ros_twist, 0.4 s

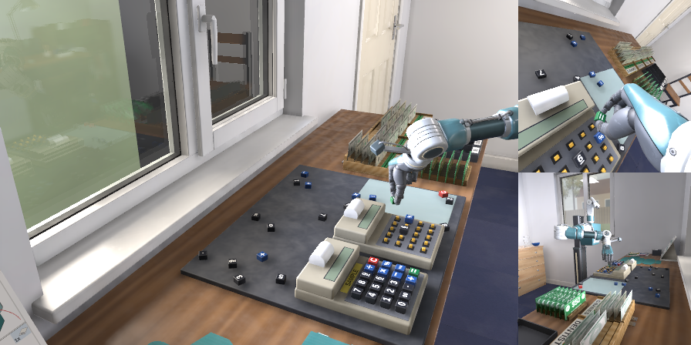R 423 -408 857, 1 1 -100, 48 -87 0, 7, tips 15 31 124, 16 60 125, 7 45 63, -10 43 56, -22 42 51. Base. Camera 224 684 1413, 43 -80 -42, -88 -47 -1

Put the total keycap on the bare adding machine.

twist: {linear: {x: -0.187, y: 0.010, z: -0.035}, angular: {x: -0.01, y: 0.01, z: -0.95}}
gripper: {position: 0.000}
thumb: {thumb_x: 0.000, thumb_y: 0.000, thumb_z: 0.000}
index: {index_x: 0.000, index_y: 0.000, index_z: 0.000}
middle: {middle_x: 0.000, middle_y: 0.000, middle_z: 0.000}
ring: {ring_x: 0.000, ring_y: 0.000, ring_z: 0.000}
little: {little_x: 0.000, little_y: 0.000, little_z: 0.000}
cmd_vel: {linear: {x: 0.000, y: 0.000}, angular: {z: 0.000}}
